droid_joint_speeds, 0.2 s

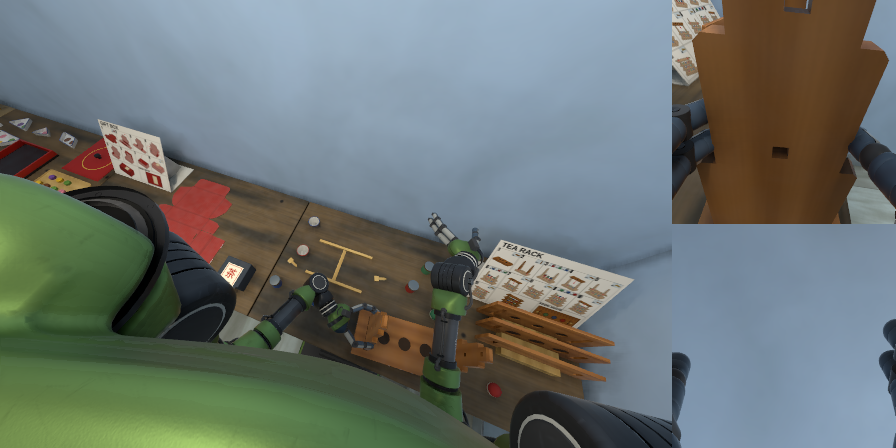R joints -7 -16 126 -45 -54 -47, 565 -216 1149, 94 19 -29, -13 97 20, 126, tips 0 -75 146, 12 74 147, -12 74 147. L joints -18 -22 91 74 -104 -17, 213 -64 955, 6 -98 -21, -100 -6 0, 84, tips 0 49 145, 12 -51 147, -12 -51 146. Torso joints 780. Base. Camera 95 22 1770, 48 17 -86, 33 -94 0

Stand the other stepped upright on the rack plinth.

[0.00, 0.00, 0.00, 0.00, 0.00, 0.00, 0.00, 0.000, 0.000, 0.000, 0.000, 0.000, 0.000, 0.000, 0.000, 0.000, -0.02, 0.05, -0.17, -0.02, 0.04, -0.11, 0.45, 0.000, 0.000, 0.000, 0.000, 0.000, 0.000, 0.000, 0.000, 0.000, 0.000, 0.000, 0.000, 0.00]
